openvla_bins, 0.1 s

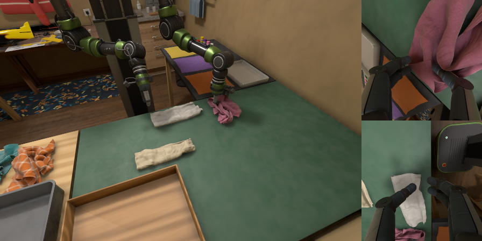R -168 -97 822, 4 72 70, -35 -64 68, 21, tips 0 -20 145, 12 19 147, -12 19 147. L 231 -126 905, 39 36 85, -59 81 -7, 41, tips 0 30 146, 12 -29 147, -12 -29 147. Base. Camera 600, -4 -71 -70

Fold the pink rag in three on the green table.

128 128 128 128 128 128 43 128 128 128 128 128 128 128 128 128 128 128 129 128 127 127 84 128 128 128 128 128 128 128 128 128 128 128 128
